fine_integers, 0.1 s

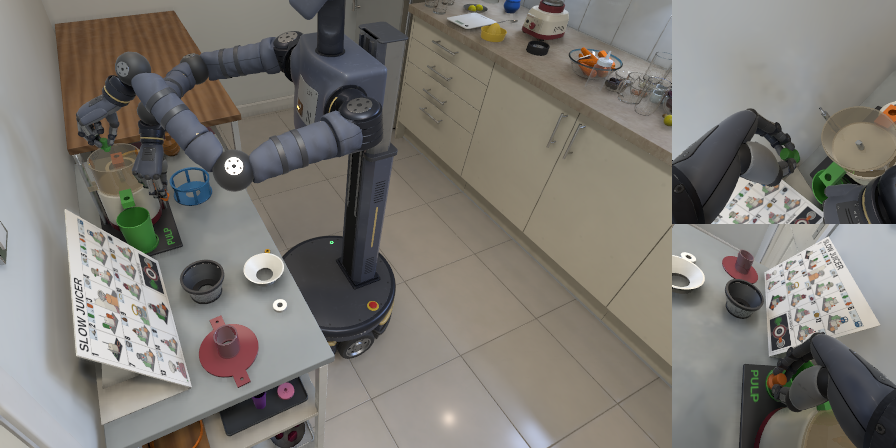R 557 -24 909, 0 0 -100, 47 88 0, 9, tips 14 31 124, 23 56 125, 6 54 125, -10 43 56, -22 41 51. L 653 -37 1096, 9 -2 -100, -96 25 -9, 8, tips 16 -34 124, 24 -57 125, 7 -57 124, -11 -43 56, -22 -42 51. Base. Camera 560 1032 1718, -34 -63 -69, -90 44 4
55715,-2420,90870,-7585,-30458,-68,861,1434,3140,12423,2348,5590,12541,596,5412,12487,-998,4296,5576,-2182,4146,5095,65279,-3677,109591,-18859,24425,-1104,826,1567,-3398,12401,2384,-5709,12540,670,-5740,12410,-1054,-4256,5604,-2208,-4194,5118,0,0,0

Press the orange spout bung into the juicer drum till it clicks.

53902,-5841,94677,-7565,-30433,-42,0,1486,4440,12073,2181,4812,12252,559,4941,12259,-990,4257,5595,-2134,4126,5111,65243,-3720,109623,-18854,24419,-1101,0,1732,-4928,11889,2179,-4763,12171,597,-5051,12100,-1075,-4280,5573,-2147,-4123,5139,-1,0,-2
